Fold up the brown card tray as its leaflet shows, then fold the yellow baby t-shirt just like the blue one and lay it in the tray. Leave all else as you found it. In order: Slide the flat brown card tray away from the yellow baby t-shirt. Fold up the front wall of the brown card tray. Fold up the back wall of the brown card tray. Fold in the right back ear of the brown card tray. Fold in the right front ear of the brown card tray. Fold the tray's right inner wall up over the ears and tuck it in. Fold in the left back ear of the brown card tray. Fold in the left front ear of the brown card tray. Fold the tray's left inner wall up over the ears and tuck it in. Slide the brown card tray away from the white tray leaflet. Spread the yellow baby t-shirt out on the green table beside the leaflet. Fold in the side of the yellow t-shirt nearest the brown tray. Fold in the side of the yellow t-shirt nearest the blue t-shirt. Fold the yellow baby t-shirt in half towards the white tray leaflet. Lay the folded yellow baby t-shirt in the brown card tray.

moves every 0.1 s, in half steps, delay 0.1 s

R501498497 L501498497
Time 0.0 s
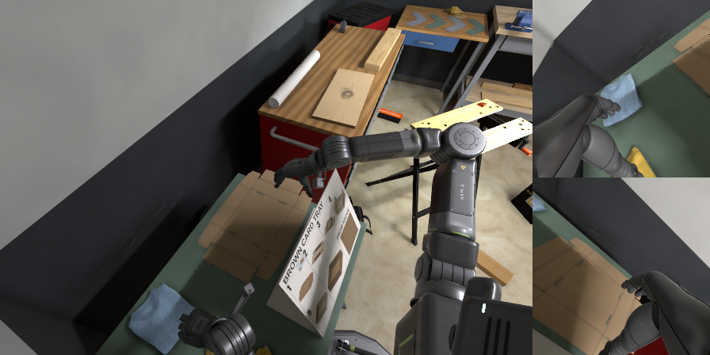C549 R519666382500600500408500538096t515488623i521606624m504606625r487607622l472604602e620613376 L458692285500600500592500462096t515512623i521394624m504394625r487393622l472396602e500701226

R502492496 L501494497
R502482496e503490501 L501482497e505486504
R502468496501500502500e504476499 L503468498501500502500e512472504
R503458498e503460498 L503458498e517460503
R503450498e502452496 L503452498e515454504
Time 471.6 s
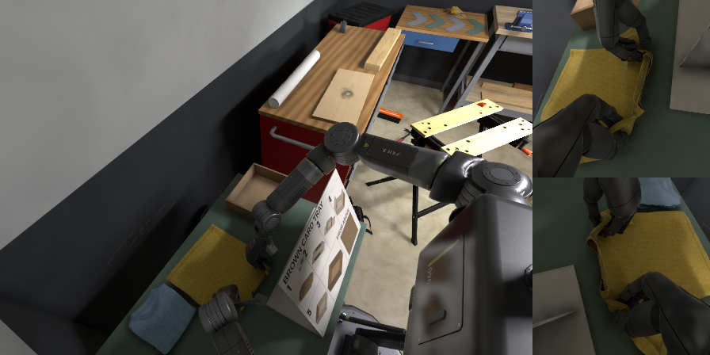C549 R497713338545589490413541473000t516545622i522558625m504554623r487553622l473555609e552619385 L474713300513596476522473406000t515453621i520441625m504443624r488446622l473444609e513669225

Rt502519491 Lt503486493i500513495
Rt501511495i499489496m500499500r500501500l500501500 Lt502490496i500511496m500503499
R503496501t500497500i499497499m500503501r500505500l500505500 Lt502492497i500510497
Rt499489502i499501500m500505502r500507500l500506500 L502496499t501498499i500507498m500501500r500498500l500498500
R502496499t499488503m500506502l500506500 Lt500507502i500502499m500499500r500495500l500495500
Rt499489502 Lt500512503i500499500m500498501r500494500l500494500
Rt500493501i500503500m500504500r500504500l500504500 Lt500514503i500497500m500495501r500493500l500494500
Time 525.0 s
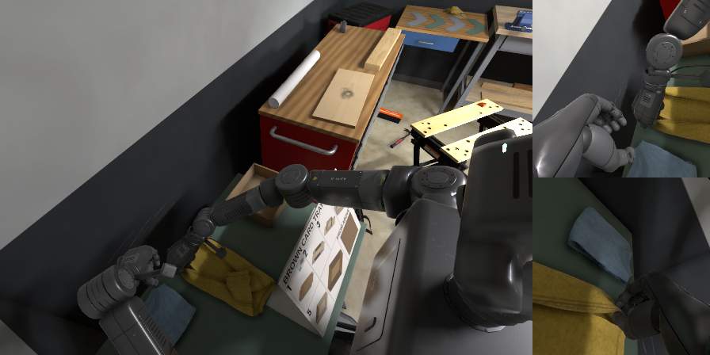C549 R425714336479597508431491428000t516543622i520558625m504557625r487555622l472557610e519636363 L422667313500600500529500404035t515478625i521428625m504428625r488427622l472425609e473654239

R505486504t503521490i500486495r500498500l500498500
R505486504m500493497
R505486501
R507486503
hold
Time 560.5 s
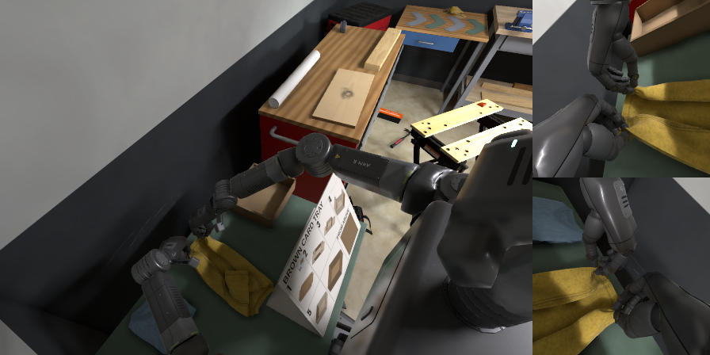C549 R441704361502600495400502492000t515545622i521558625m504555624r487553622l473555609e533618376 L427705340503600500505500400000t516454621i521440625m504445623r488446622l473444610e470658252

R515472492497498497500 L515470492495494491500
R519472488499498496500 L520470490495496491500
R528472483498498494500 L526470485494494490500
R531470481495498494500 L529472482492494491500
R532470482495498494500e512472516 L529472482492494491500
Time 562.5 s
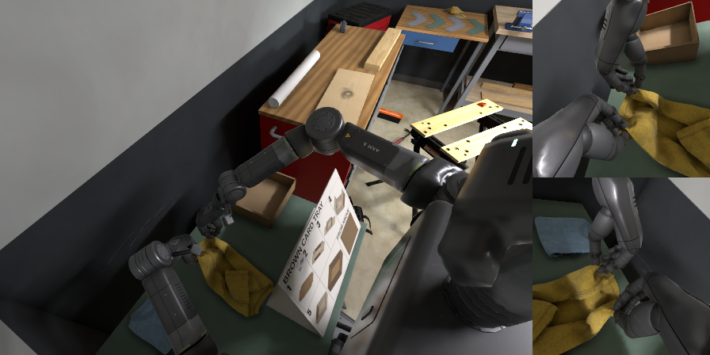C549 R452691354511599490401510487000t515545622i521558625m504555624r487553622l473555609e538606383 L439692333519598491514488402000t516454621i521440625m504445623r488446622l473444610e475662253

hold
L502498499
R506496498 L505496496
R518492487497500497500 L517492485496496495500e492500485
R530488479495498494500 L529486475493494492500e489500472
R537486475495496494500 L534484472492494491500e496504474
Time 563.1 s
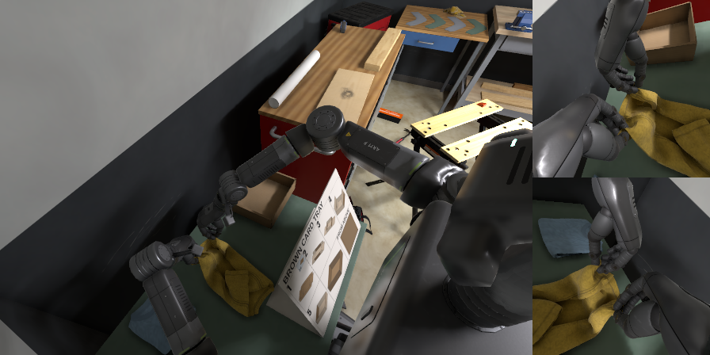C549 R456690352513598488402512487000t515545622i521558625m504555624r487553622l473555609e539604385 L442691330521597489516485402000t516454621i521440625m504445623r488446622l473444610e474662249

R538484474495496494500 L536484471494494490500
R537486475495498494500 L534486472494494490500
R537488475493496492500 L534486472493494492500
R538494477495496491500 L536494474496498495500
R538502477495496491500 L538502474
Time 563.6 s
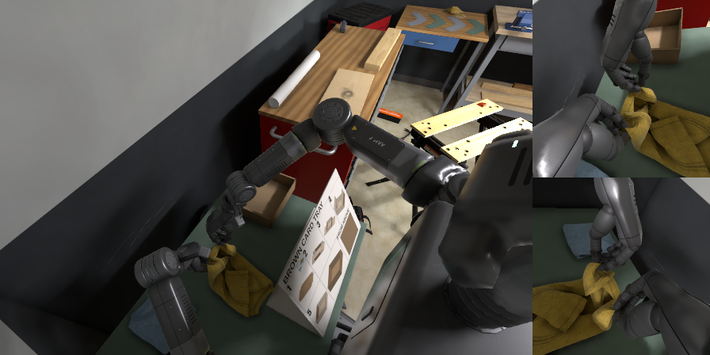C549 R465688346520597484403517483000t515545622i521558625m504555624r487553622l473555609e543601388 L451688322529595485519479404000t516454621i521440625m504445623r488446622l473444610e476666244

R537504475496496493500e507494505 L540504476
R538504474493496492500e508496506 L540502476
R538502477493498492500 L538502477
R538508477495498491500 L538506477
R534510478496496493500 L535510480
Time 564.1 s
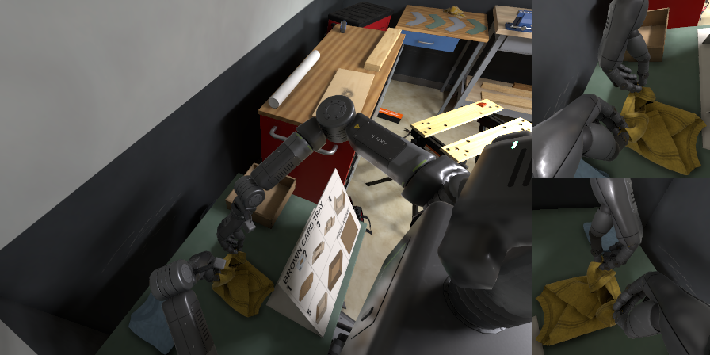C549 R475689339527594480405523479000t515545622i521558625m504555624r487553622l473555609e545601389 L461689316529595485519479404000t516454621i521440625m504445623r488446622l473444610e481670237

R532516479496496493500 L532516479
R531518481496498495500 L531518481
R529520482496498495500 L531520481
R529520482495496494500 L532520482
R528518483 L528516483
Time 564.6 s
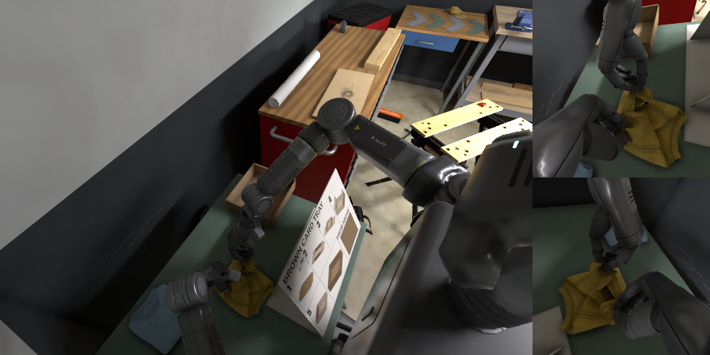C549 R483695334532592478407527475000t515545622i521558625m504555624r487553622l473555609e546604390 L469694311529595485519479404000t516454621i521440625m504445623r488446622l473444610e487674230

R518510490497500497500 L518508490
hold
hold
hold
hold
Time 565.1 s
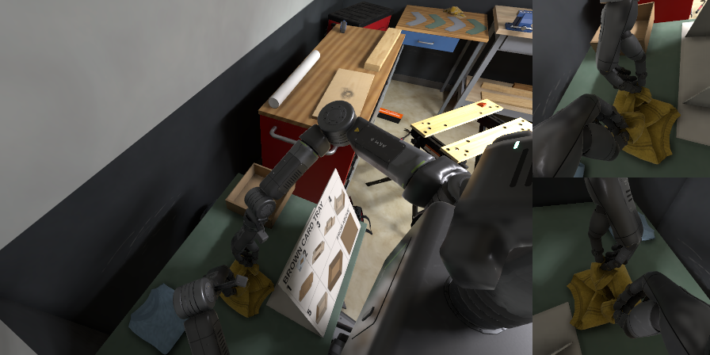C549 R485696333534591476407528475000t515545622i521558625m504555624r487553622l473555609e546606390 L471696310529595485519479404000t516454621i521440625m504445623r488446622l473444610e489675228

L502498499
Le515506511
Le534514526
L503498500e546520537
Le547518541
Le540514537
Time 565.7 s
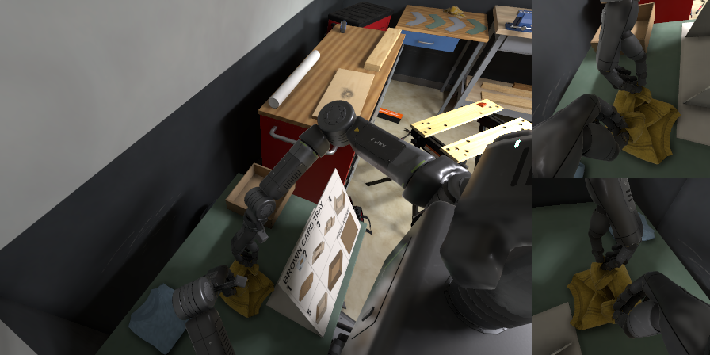C549 R485696333534591477407528475000t515545622i521558625m504555624r487553622l473555609e546605390 L471696310529595485519479404000t516454621i521440625m504445623r488446622l473444610e497678235

hold
hold
hold
hold
R502506499500498500500 L500506497
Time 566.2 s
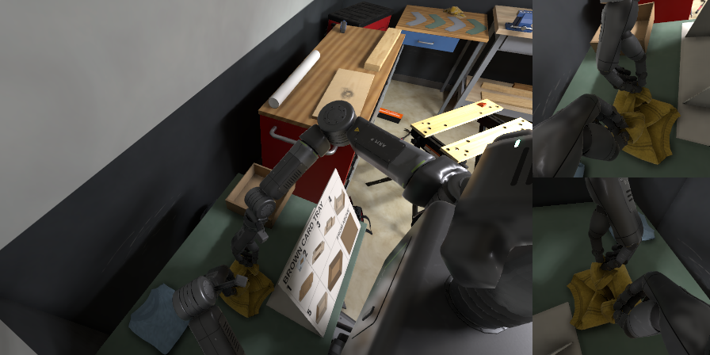C549 R485696333534591476407528475000t515545622i521558625m504555624r487553622l473555609e546605390 L471696310529594485519479404000t516454621i521440625m504445623r488446622l473444610e500679237

R503514500 L500516497e495500486
R503518500 L500520497e491498478
R501518502 L499518496e490498480
R501518502500498500500 L497518497e491498481
R500520500 L499520498e493498483
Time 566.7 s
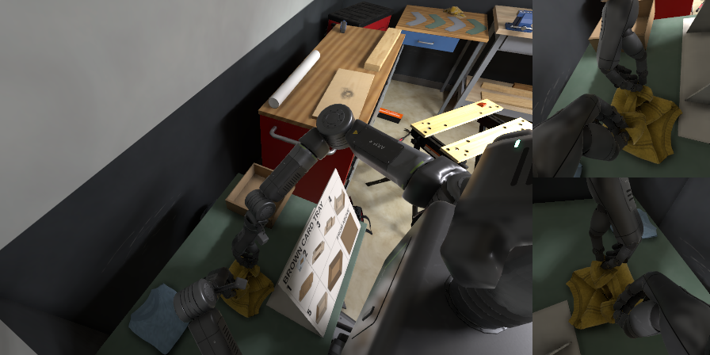C549 R485700333534591477408528474000t515545622i521558625m504555624r487553622l473555609e546609389 L471700309529595485518479404000t516454621i521440625m504445623r488446622l473444610e498679233

R500518500 L500520500500498500500e491496484
R500516500 L500518500e492496485
R500510500 L499510498e495498491
L502502499
R502498499
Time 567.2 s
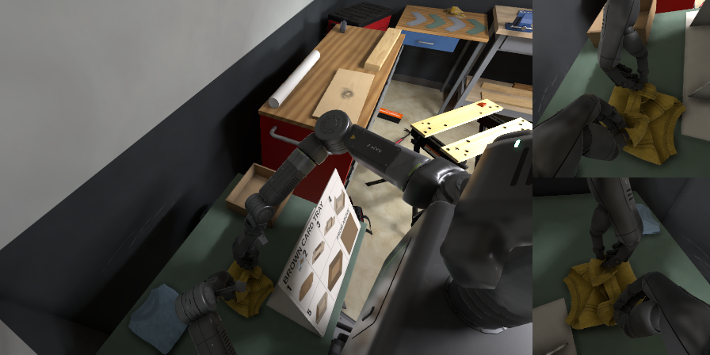C549 R485705334535591477408528473000t515545622i521558625m504555624r487553622l473555609e545612389 L470705309529594485519479404000t516454621i521440625m504445623r488446622l473444610e496678230

hold
hold
L502496499t501488495i499513496m500502499r500499500l500499500
L502494499t499502501i500505499m500497501r500495500l499495500
Lt499512503i500499500m500494502r500492500l500492500
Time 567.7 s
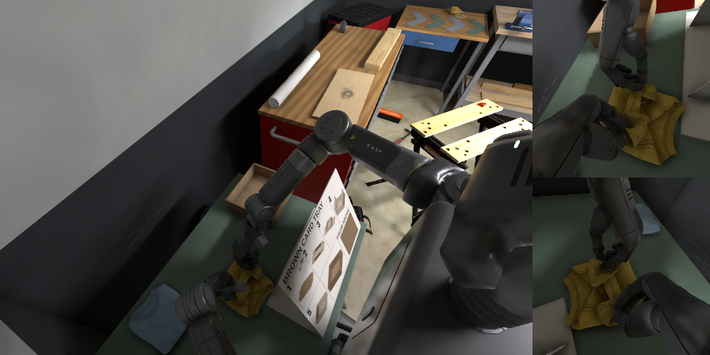C549 R485705333534591477408528473000t515545622i521558625m504555624r487553622l473555609e545612389 L470704309529594485519479404000t516455621i521440626m504445623r488445622l473443610e496678230

L502494499t499513503i500499500r500494500l500494500
L502494499502502499500t499518503i500493500m500491502r500493500l500493500
L502494499t500506501i500498500m500497500r500498500l500499500
L499494498t500507500i500494500m500494500r500494500l500494500
L496492501t500500499i500499500m500499500r500498500l500498500
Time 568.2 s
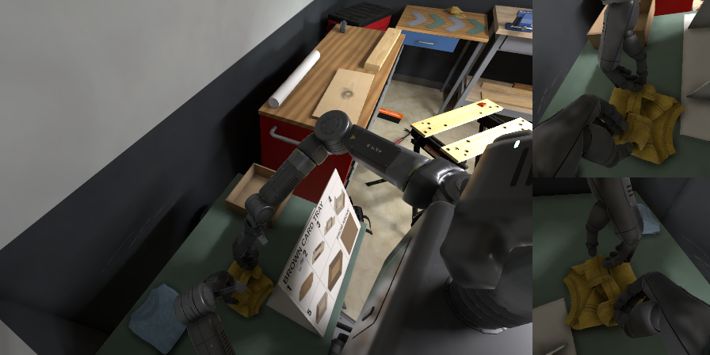C549 R485705333534591477408528473000t515545622i521558625m504555624r487553622l473555609e545612389 L470703309530594485518479404019t515471625i521437625m504436625r488436622l473435610e496678230

L496492501t500505500i500494500m500494500r500494500l500493500
L496492501t500501500i500498500m500498500r500498500l500498500
L496492501t500506500i500494500m500494500r500494500l500494500
L496492501t500502500i500498500m500499500r500498500l500499500
L496492501t500506500i500494500m500494500r500494500l500494499
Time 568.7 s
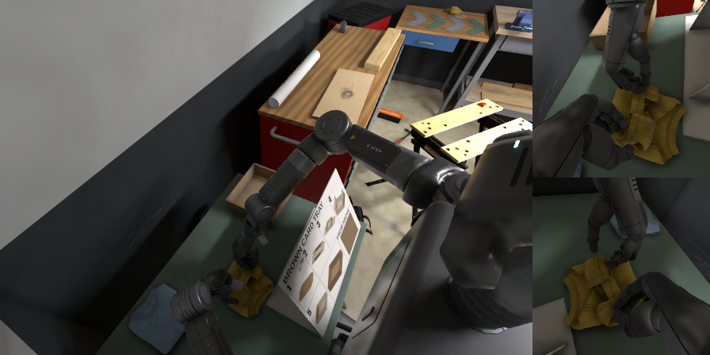C549 R485705333534591477408528473000t515545622i521558625m504555624r487553622l473555609e545612389 L469702310530594485518479404031t515476624i521430625m504430626r488430622l473428610e494677231

L496492501
Lt500504500
hold
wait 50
R503498500t501511496i500490497
R503496500498502501500t500501499i500495498m500501500r500504500l499504500
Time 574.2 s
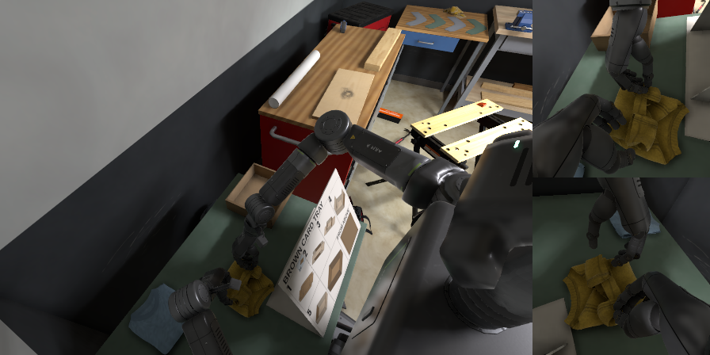C549 R485705333534591477408528473000t516545622i521558625m504555624r487553622l473555609e545612389 L468701310530594485518479404040t515480624i521426626m504426625r488425622l473423609e494677232

Rt500490502i500502500m500505501r500508500l500507500
R501496502t499489502r500507500
R503494503t500483503i500509501m500509502r500509500l500508500
Rt500493501i500504500m500503501r500503500l500504500
R501494502t500492500i500507500m500507500r500507500l500507500
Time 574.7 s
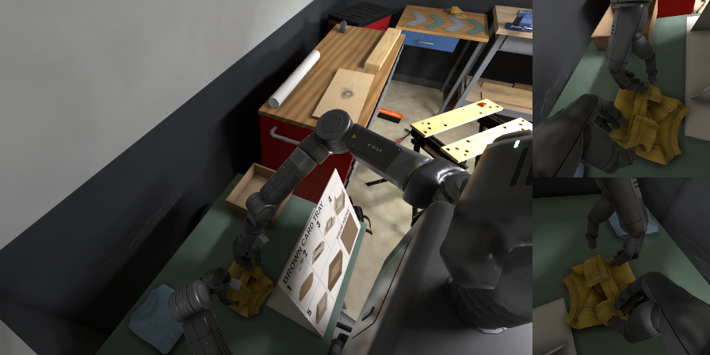C549 R485704334534591476407527474018t515530625i521563625m504563625r487563622l473564609e546611389 L468701310530594485518479404040t515480624i521426626m504426625r488425622l473423609e494677232

R498494501t500499500i500501500m500501500r500502500l500502500
R497492503t500494500i500506500m500506500r500506500l500506500
R498492504t500498500i500502500m500502500r500502500l500503500e496494498
R498492504t500494500i500506500m500506500r500506500l500507500
R497492503t500498500i500501500m500502500r500502500l500502500
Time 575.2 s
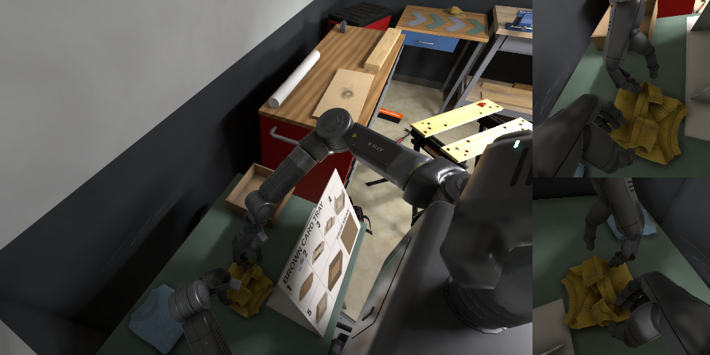C549 R484702335534591476408527474028t515525624i521568625m504568625r487569622l473571609e546610389 L468701310530594485518479404040t515480624i521426626m504426625r488425622l473423609e494677232

R497492503t500494500i500506500m500506500r500506500l500506500
R498492504i500504500
hold
R500498500
hold
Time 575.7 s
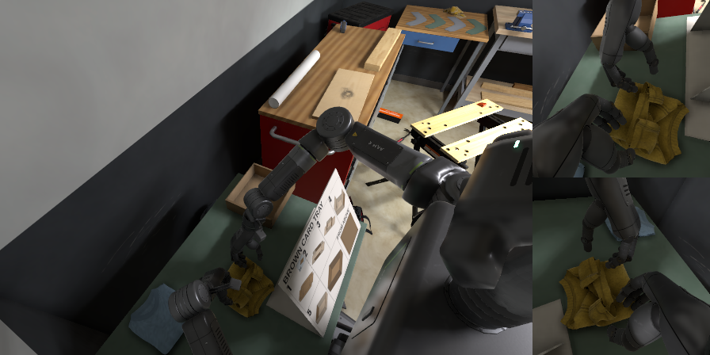C549 R484701336534591476407527474039t515520624i521574625m504574625r487575622l473577609e546610390 L468701310530594485518479404040t515480624i521426626m504426625r488425622l473423609e494677232

hold
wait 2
R497498497502508490500 L498500501498506501500
R490498495506516479500 L494504505497512503500
R486498493509520474500 L491506505497516503500
R488500495509520474500 L491506505497516503500
